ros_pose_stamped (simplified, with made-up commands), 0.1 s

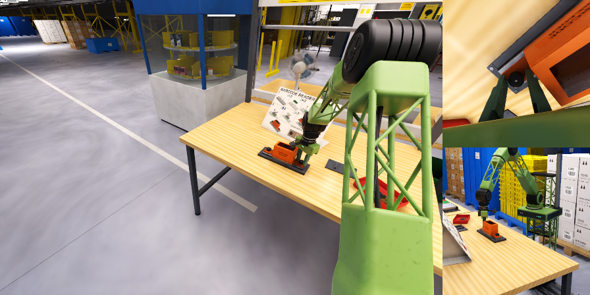R 871 98 35, 0 0 -100, 68 73 0, 35. Base. Camera 22 226 666, 76 29 -58, 35 -94 0
pose: {position: {x: 0.8713, y: 0.0980, z: 0.0347}, orientation: {x: 0.366, y: 0.931, z: -0.001, w: 0.001}}
gripper: {position: 0.0349}
base: {forward: 0.0000, left: 0.0000, turn_left: 0.000}

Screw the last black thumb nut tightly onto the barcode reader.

pose: {position: {x: 0.8713, y: 0.0980, z: 0.0347}, orientation: {x: 0.216, y: 0.976, z: -0.001, w: 0.001}}
gripper: {position: 0.0000}
base: {forward: 0.0000, left: -0.0001, turn_left: 0.000}
